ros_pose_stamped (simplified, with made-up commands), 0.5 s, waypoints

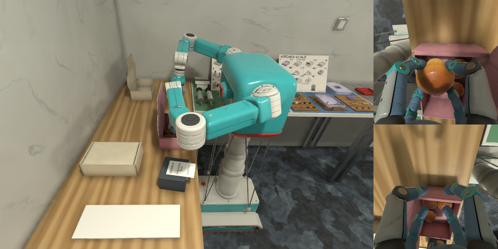R 384 -154 167, 10 6 -99, -72 70 -3, 40, tips 0 -27 124, 27 0 123, 0 26 123, -27 0 123. L 370 125 121, -11 0 -99, 73 68 -8, 45, tips 0 29 123, 29 0 123, 0 -29 123, -29 0 123. Base. Camera 369 881 692, -4 -81 -59, -100 3 3
right_pose: {position: {x: 0.3838, y: -0.1537, z: 0.1666}, orientation: {x: -0.390, y: 0.919, z: 0.009, w: 0.058}}
right_gripper: {position: 0.0401}
right_thumb: {thumb_x: 0.0000, thumb_y: -0.0271, thumb_z: 0.1235}
right_index: {index_x: 0.0266, index_y: 0.0000, index_z: 0.1229}
right_middle: {middle_x: 0.0000, middle_y: 0.0264, middle_z: 0.1231}
right_ring: {ring_x: -0.0271, ring_y: 0.0000, ring_z: 0.1229}
left_pose: {position: {x: 0.3703, y: 0.1249, z: 0.1214}, orientation: {x: -0.399, y: -0.915, z: 0.023, w: 0.050}}
left_gripper: {position: 0.0447}
left_thumb: {thumb_x: 0.0000, thumb_y: 0.0288, thumb_z: 0.1230}
left_index: {index_x: 0.0288, index_y: 0.0000, index_z: 0.1234}
left_middle: {middle_x: 0.0000, middle_y: -0.0293, middle_z: 0.1234}
left_ring: {ring_x: -0.0287, ring_y: 0.0000, ring_z: 0.1235}
base: {forward: 0.0000, left: 0.0000, turn_left: 0.000}

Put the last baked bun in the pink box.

right_pose: {position: {x: 0.3836, y: -0.1536, z: 0.1670}, orientation: {x: -0.390, y: 0.919, z: 0.009, w: 0.058}}
right_index: {index_x: 0.0269, index_y: 0.0000, index_z: 0.1237}
right_middle: {middle_x: 0.0000, middle_y: 0.0264, middle_z: 0.1238}
right_ring: {ring_x: -0.0275, ring_y: 0.0000, ring_z: 0.1231}
left_pose: {position: {x: 0.3649, y: 0.0805, z: 0.0563}, orientation: {x: -0.398, y: -0.913, z: 0.038, w: 0.078}}
left_gripper: {position: 0.0419}
left_thumb: {thumb_x: 0.0000, thumb_y: 0.0279, thumb_z: 0.1229}
left_index: {index_x: 0.0274, index_y: 0.0000, index_z: 0.1234}
left_middle: {middle_x: 0.0000, middle_y: -0.0273, middle_z: 0.1228}
left_ring: {ring_x: -0.0269, ring_y: 0.0000, ring_z: 0.1230}
